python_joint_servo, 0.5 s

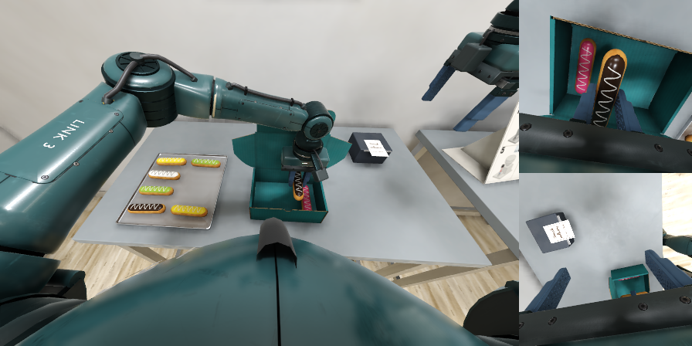R joints 125 57 -111 85 107 -100 -65, 479 -371 324, 1 0 -100, -100 0 -1, 110. L joints 96 -3 -108 80 99 -74 81, 423 -86 109, -1 0 -100, -1 100 0, 27. Torso joints 448. Base. Head 4 50. Camera 106 5 521, 64 4 -77, 7 -100 0
right.servo_j([2.175, 1.001, -1.933, 1.478, 1.866, -1.752, -1.127])
right.gripper.move(0.110)
left.servo_j([1.673, -0.045, -1.878, 1.400, 1.736, -1.284, 1.414])
left.gripper.move(0.027)
torso.move(0.448)
base.move(0.000, 0.000, 0.000)
head.move(0.069, 0.874)

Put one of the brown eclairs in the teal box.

left.servo_j([1.616, -0.053, -1.917, 1.382, 1.691, -1.234, 1.413])
left.gripper.move(0.026)
